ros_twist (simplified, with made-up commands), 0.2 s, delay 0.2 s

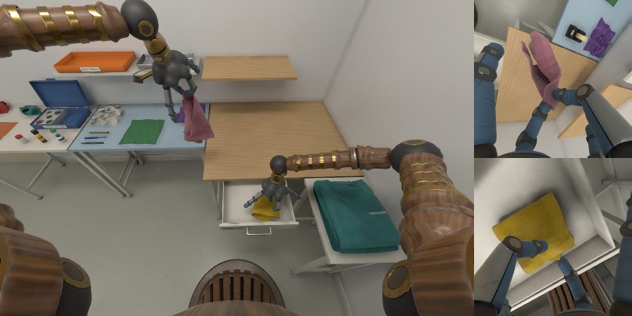R 493 -191 766, -21 -3 -98, -96 -16 21, 33, tips 0 -26 179, 146 0 157, 0 27 179, -146 0 157. L 744 203 1263, 36 -12 -93, 35 94 1, 0, tips 0 11 176, 116 0 177, 1 -9 175, -115 0 177. Base. Head 0 52. Camera 113 0 1658, 61 0 -79, 0 -100 0

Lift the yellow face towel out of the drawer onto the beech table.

right_twist: {linear: {x: 0.071, y: 0.062, z: 0.010}, angular: {x: 0.03, y: -0.13, z: 0.31}}
right_gripper: {position: 0.040}
right_thumb: {thumb_x: 0.000, thumb_y: -0.009, thumb_z: 0.000}
right_index: {index_x: 0.000, index_y: 0.000, index_z: 0.000}
right_middle: {middle_x: 0.000, middle_y: 0.014, middle_z: 0.000}
right_ring: {ring_x: 0.000, ring_y: 0.000, ring_z: 0.000}
left_twist: {linear: {x: 0.000, y: 0.000, z: 0.000}, angular: {x: 0.00, y: 0.00, z: 0.00}}
left_gripper: {position: 0.001}
left_thumb: {thumb_x: 0.000, thumb_y: 0.000, thumb_z: 0.000}
left_index: {index_x: 0.000, index_y: 0.000, index_z: 0.000}
left_middle: {middle_x: 0.000, middle_y: 0.000, middle_z: 0.000}
left_ring: {ring_x: 0.000, ring_y: 0.000, ring_z: 0.000}
cmd_vel: {linear: {x: 0.000, y: 0.000}, angular: {z: 0.00}}
head: {pan: 0.00, tilt: 0.00}
